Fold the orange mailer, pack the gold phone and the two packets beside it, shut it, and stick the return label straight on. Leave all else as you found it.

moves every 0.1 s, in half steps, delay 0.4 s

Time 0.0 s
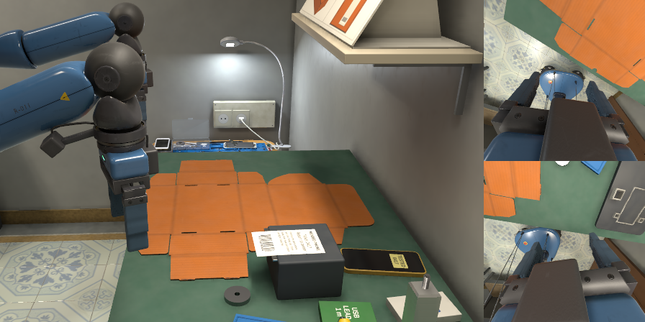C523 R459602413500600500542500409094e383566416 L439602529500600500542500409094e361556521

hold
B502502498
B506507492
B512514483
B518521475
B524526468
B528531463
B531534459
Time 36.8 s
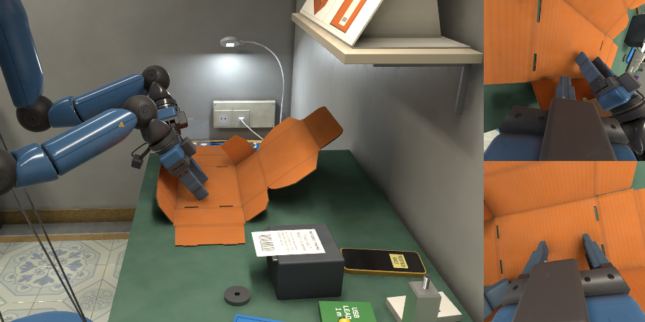C523 R479638519558582504508500400070e383605470 L463631543531575442506437422000e368607566

hold
hold
hold
R498476490500502504460 L526478521509490489540
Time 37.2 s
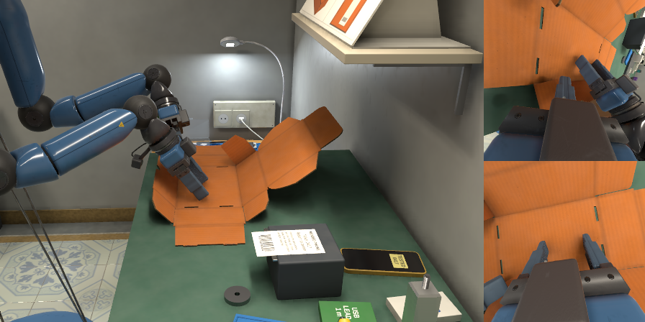C523 R479638519558582504508500400070e383605470 L466630546534574442506437422000e371607567

R494430480502500505460 L546458539521482479540
R490402465513498506460 L543456522541486479540
R479412446524498511500 L530464492560492486540
R468440426535496516460 L518474466570494491540
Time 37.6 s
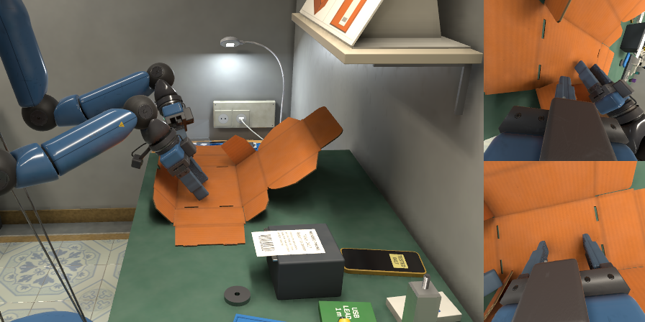C523 R479638519558582504508500400070e383605470 L468629547534574442505437423000e372607567

R462466410545494521460 L510490454570496492535
R458482404552492522471 L510524454551498495500
R456490405552492522500 L512558459528498496500
R445502413548494520500 L512578475
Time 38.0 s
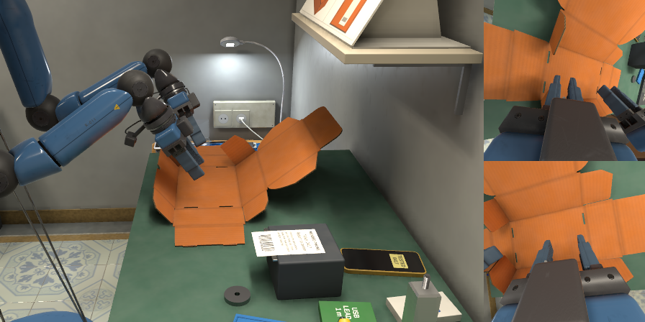C523 R477621512553584512508509401043e383606468 L476621551549581469506462408025e375607566

R435514422541496517500 L509582486
R426538446524496511500 L503568495
R425562476507498503500 L498546499
R448580518 L497526501500500500500
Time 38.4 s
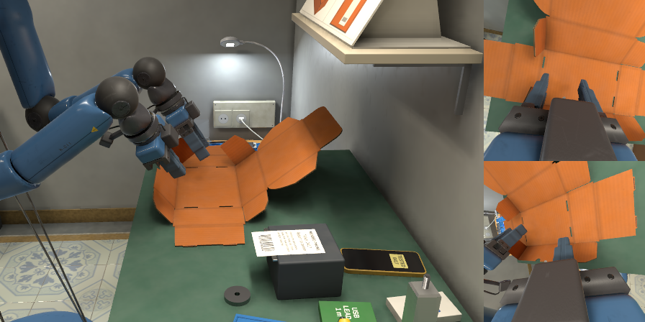C523 R467616491538581546508546412000e376607458 L479626541553584503507499400060e376606560

R481584546498502499500 L497528501
R501556536
R504520511500502500500
hold
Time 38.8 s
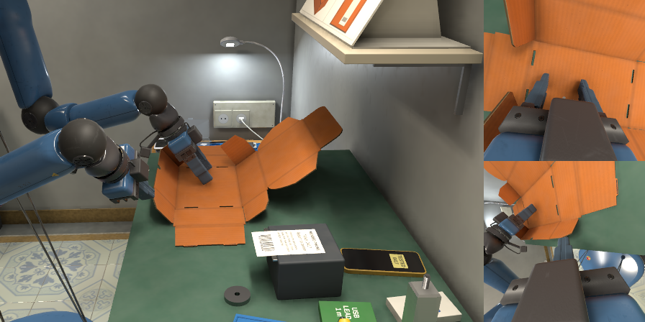C523 R452624479530572562506563423000e361608458 L480638539555583504508500400060e374606560

hold
hold
hold
R506502501
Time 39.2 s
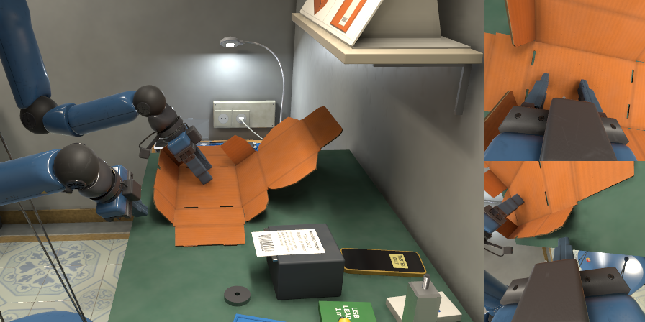C523 R449635486532572561506563423000e352607459 L480638539556583504508500400060e374606560

R511502501
hold
hold
R506502501
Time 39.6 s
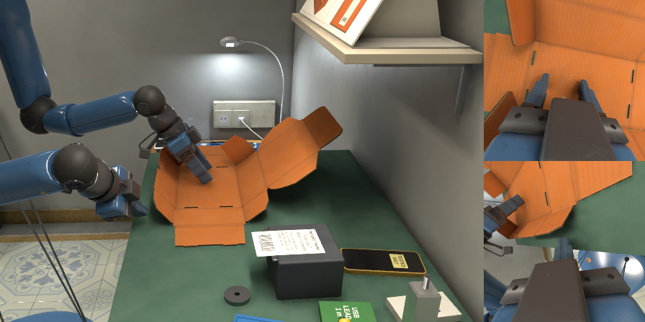C523 R449635486532572561506563423000e352607459 L480638539556583504508500400060e374606560

R524504505
R546504506
R552492502
R552474497
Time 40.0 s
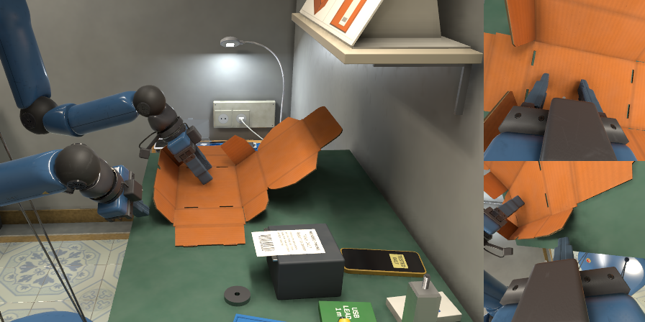C523 R450635486532572561506563423000e353607459 L480638539556583504508500400060e374607560

R554466507
R554464525
R546470543
R535478553
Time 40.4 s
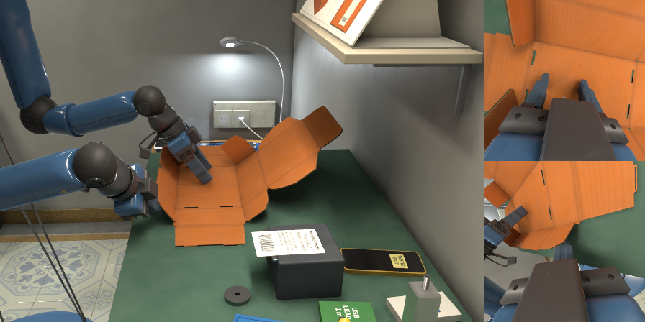C523 R458634486532572561506563423000e361608458 L480638539556583504508500400060e374607560

R519488555
R507496552502498501500
R498508552500496504500
R492516551499494506500
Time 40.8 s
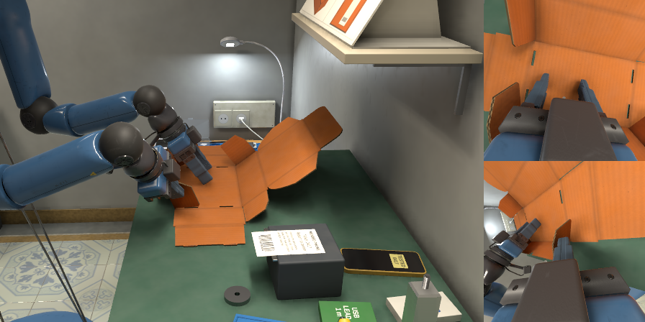C523 R468627493532573561506563422000e373608457 L480638539556583504508500400060e374607560

R484522543500492509500
R479524532500494509500
R479522521501496507500
R483518514500496504500
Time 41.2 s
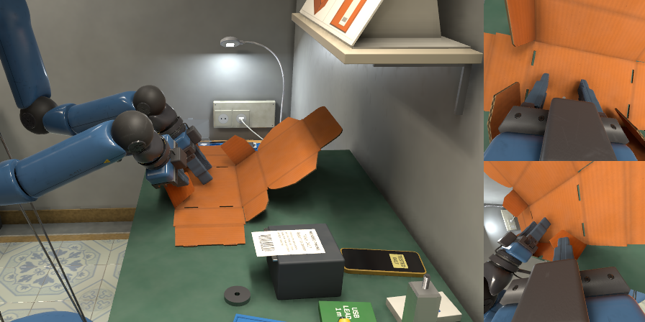C523 R469626505529573561506563422000e376607459 L480638539556583504508500400060e374607560

R490512507
R497506501
R518492489501502498500
R543478474502506496500
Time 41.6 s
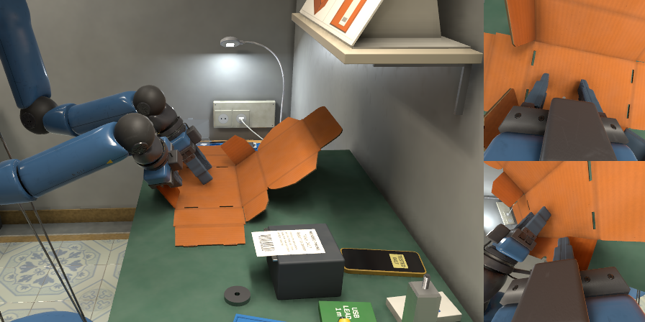C523 R464631511523574563506563423000e376607459 L480638539556583504508500400060e374607560

R571472451503502499500
R593470433505498503500
R600470421506496505500
R600474416505496504500
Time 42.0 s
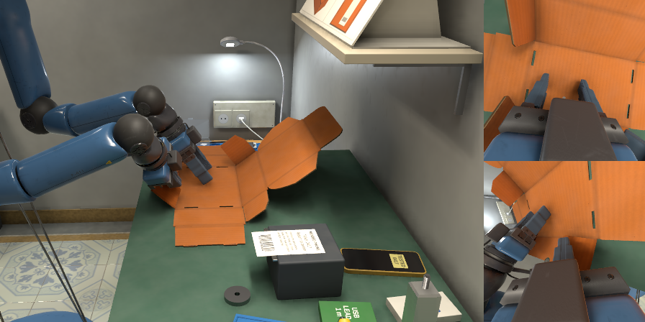C523 R467629509525574563506563423000e377607459 L480638539556583504508500400060e374607560

R611486421505496504500
R622500435506496505500
R613510460505498504500
R597518481503498503500
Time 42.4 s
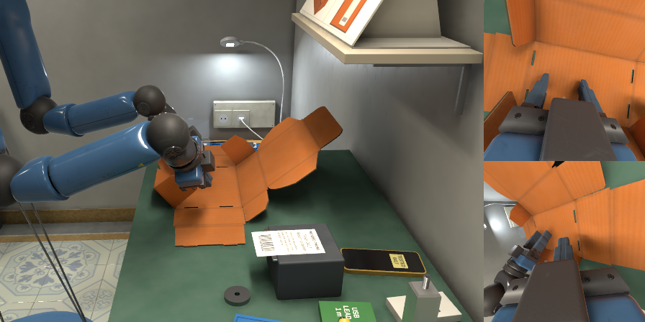C523 R484623495522572566506567426000e393604458 L480638539556583504508500400060e374607560

R586524491503498503500
R565540503
R545560516
R530568525
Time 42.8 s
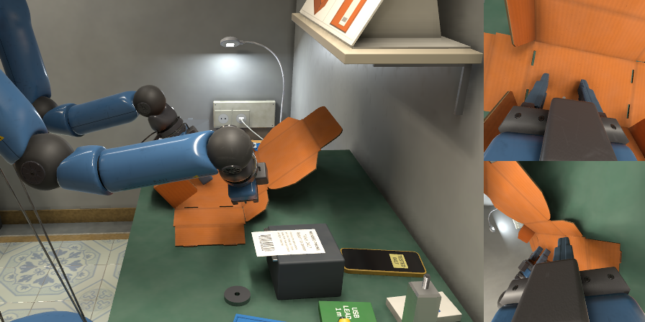C523 R508623483517569570506570429000e417591451 L480638539556583504508500400060e374607560

R510552531
R491528533
R479486521
R471450511
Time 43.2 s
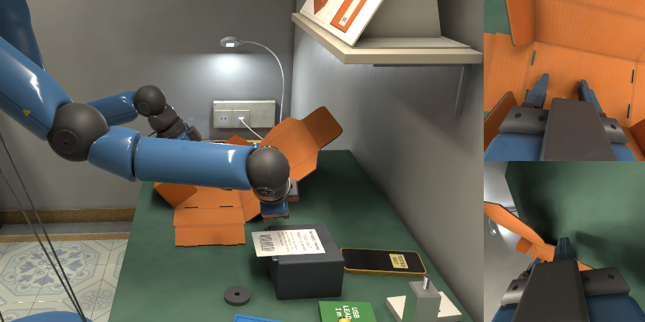C523 R521632484515568571506571430000e433577450 L480638539556583504508500400060e374607560

R445456510
R420476516
R426488536
R454486556
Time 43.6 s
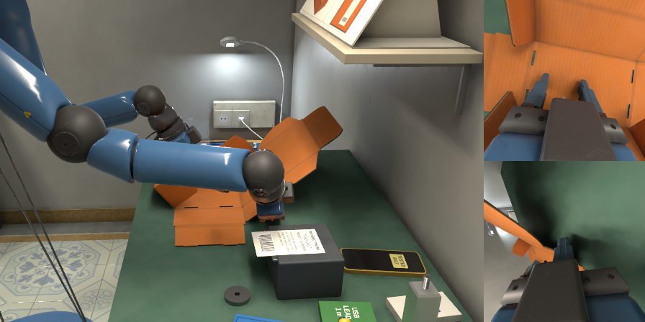C523 R518633489516569571506571430000e431579453 L480638539556583504508500400060e374607560

R480490568
R495500568
R505512562
R505524555
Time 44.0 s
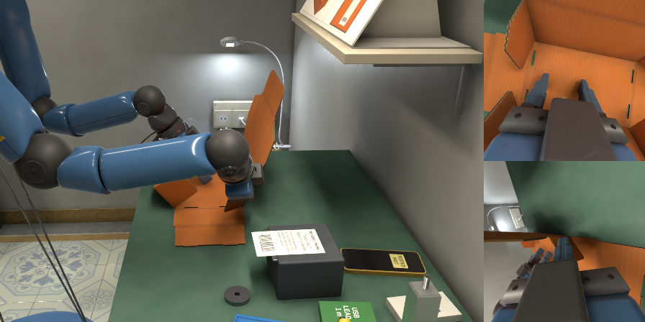C523 R503626494517569570506570429000e416593455 L480638539556583504508500400060e374607560

R511530543
R514528531
R515524520
R514522513
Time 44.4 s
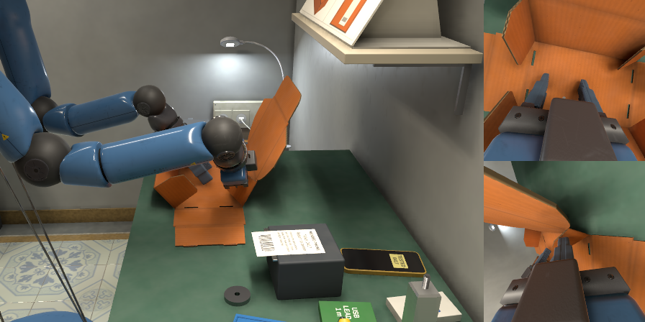C523 R501626508516569571506571429000e413594460 L480638539556583504508500400060e374606560

R511516509
hold
R497492492
R486476478
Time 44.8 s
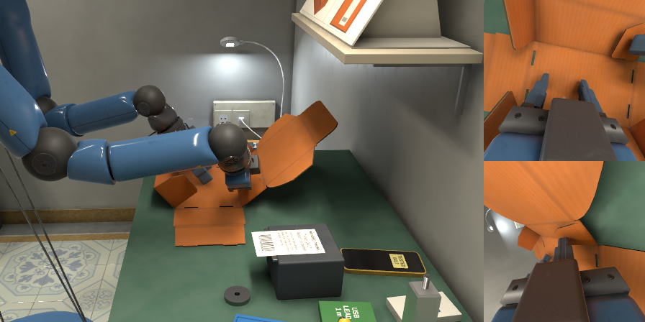C523 R504631514516569571506571430000e415593463 L480638539556583504508500400060e374607560

R466472460504498502500
R444476445507496503500
R438470438509486495500
R447458438511472481500
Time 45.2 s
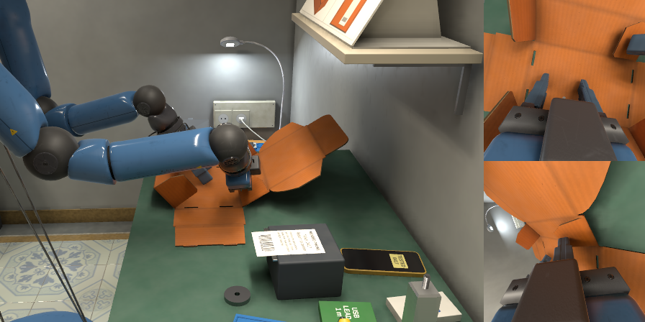C523 R503631514516569571506571430000e415593463 L480638539556583504508500400060e374607560

R463442441513454462500
R479432446515442449500
R494452464511458461500
R501484487505482485500
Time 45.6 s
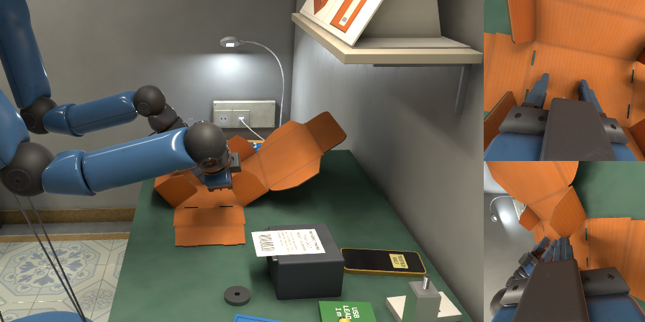C523 R491623502513565575514574434000e406598458 L480638539556583504508500400060e374607560

R503500499
hold
R504502500500500500500
hold
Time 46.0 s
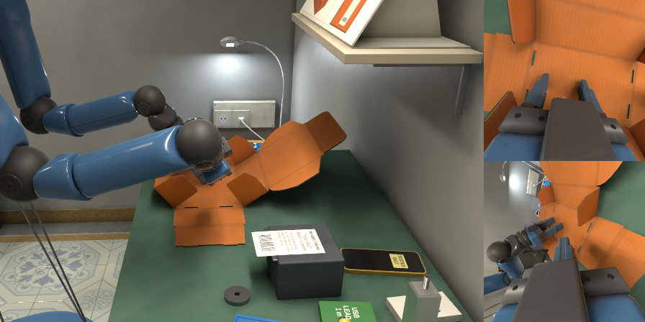C523 R486612493505555583553569451000e407598453 L480638539556583504508500400060e374607560

R507502503503496495540 L497528501499500506460
R512502512506488483540 L497528501499500506460
R518500519508480473540 L497528501499500506460
R519500522511476467540 L497528501499500506460
R520498523512476468540 L499528502500500504460
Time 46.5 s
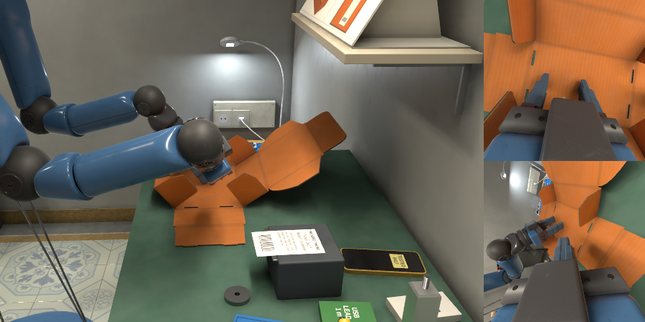C523 R486611493505555583554569451000e407598453 L480638539556583504508500400060e374607560

R520500523511476467540 L499528502500500504473
R520500523511478467540
R520500523511478467540
R519500522510476469532
